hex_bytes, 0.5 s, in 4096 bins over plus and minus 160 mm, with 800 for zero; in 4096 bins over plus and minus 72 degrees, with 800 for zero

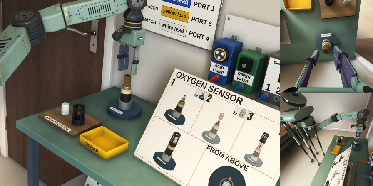R 12 505 1327, 0 100 -1, -71 1 71, 43. Base. Camera 688, 4 41 91, 99 -11 0

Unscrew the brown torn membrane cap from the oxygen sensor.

7F88038B07FE802809A43800800800
